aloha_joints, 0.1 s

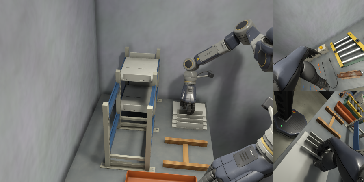R joints 86 86 -131 68 -48 60 61, 304 -507 913, -3 -20 -98, 15 97 -21, 16, tips 15 31 124, 24 62 126, 6 62 125, -10 40 66, -22 39 60. L joints 80 86 -46 99 82 -98 14, 434 401 1309, 0 0 -100, -100 0 0, 96, tips 15 12 123, 21 -106 124, 4 -106 125, -13 -107 122, -28 -104 102. Torso joints 722. Base. Camera 636 831 1812, -3 -86 -51, -100 3 1
[1.389, 1.509, -0.808, 1.722, 1.432, -1.713, 0.240, 1.00, 0.015, 0.012, 0.123, 0.021, -0.106, 0.124, 0.004, -0.106, 0.125, -0.013, -0.107, 0.122, -0.028, -0.104, 0.102, 1.508, 1.494, -2.279, 1.184, -0.844, 1.044, 1.058, 0.17, 0.015, 0.031, 0.124, 0.024, 0.062, 0.126, 0.006, 0.062, 0.125, -0.010, 0.040, 0.066, -0.022, 0.039, 0.060, 0.722, 0.000, 0.000, 0.000]

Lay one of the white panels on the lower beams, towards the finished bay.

[1.387, 1.516, -0.805, 1.716, 1.436, -1.716, 0.241, 1.00, 0.015, 0.012, 0.123, 0.021, -0.106, 0.124, 0.004, -0.106, 0.125, -0.013, -0.107, 0.122, -0.028, -0.104, 0.102, 1.502, 1.512, -2.291, 1.249, -0.966, 0.957, 1.170, 0.15, 0.015, 0.033, 0.124, 0.024, 0.060, 0.126, 0.006, 0.062, 0.125, -0.010, 0.040, 0.066, -0.021, 0.040, 0.060, 0.720, 0.000, 0.000, 0.000]
